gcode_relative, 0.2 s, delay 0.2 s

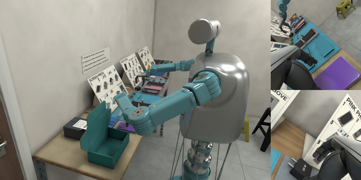R 589 -556 68, 20 -6 -98, 93 -31 20, 53, tips 15 13 124, 21 81 126, 4 81 125. L 450 79 68, 0 0 -100, -3 100 0, 91, tips 15 7 124, 21 -96 127, 4 -101 126. Base. Camera 114 1012 702, 29 -87 -39, -95 -32 3

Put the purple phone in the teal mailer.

T1 G91 G1 X0.5 Y-0.7 Z-12.8 A0.0 B0.0 C0.0 S52.7
T2 G91 G1 X0.6 Y-0.3 Z-14.2 A0.0 B0.0 C0.0 S91.4
